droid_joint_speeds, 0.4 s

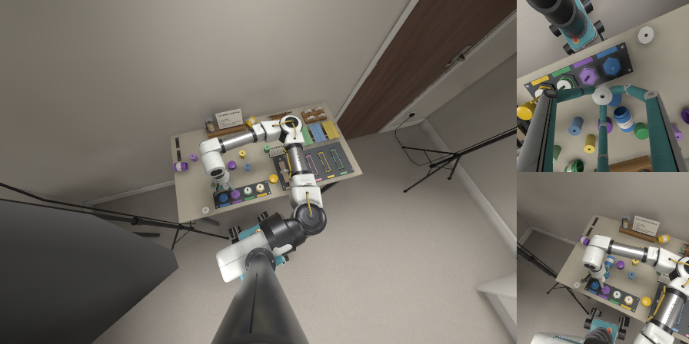R joints 87 25 -85 115 -93 94 -119, 363 19 115, 1 1 -100, 88 48 1, 33, tips 0 -23 199, 19 12 199, -21 13 199. Torso joints 377. Camera 49 -29 1017, 33 -15 -93, -42 -91 0

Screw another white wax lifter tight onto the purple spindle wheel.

[-0.04, 0.09, -0.04, 0.21, -0.05, -0.02, -0.73, 0.89, 0.000, 0.000, 0.000, 0.001, -0.003, 0.000, 0.000, 0.000, 0.000, 0.000]
